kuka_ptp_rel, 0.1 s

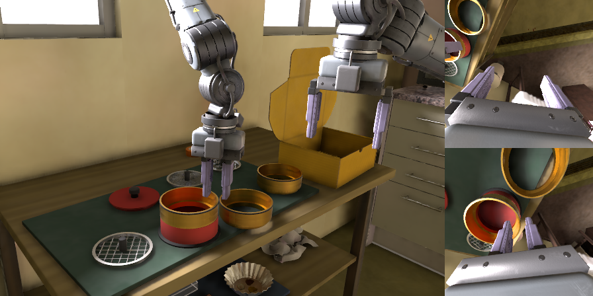R joints 71 45 -118 99 -46 -21 126, 397 -256 111, 8 2 -100, -23 97 1, 28. L joints 11 -6 -40 103 6 -115 35, 391 -29 265, 0 0 -100, 0 100 0, 94. Torso joints 628. Camera 1025 59 444, -85 -41 -33, -45 89 3

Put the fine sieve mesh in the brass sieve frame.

R: PTP_REL {A1 0.45, A2 2.46, A3 -0.20, A4 2.30, A5 -0.08, A6 -0.64, A7 -0.64}
R: GRIP(39.6)
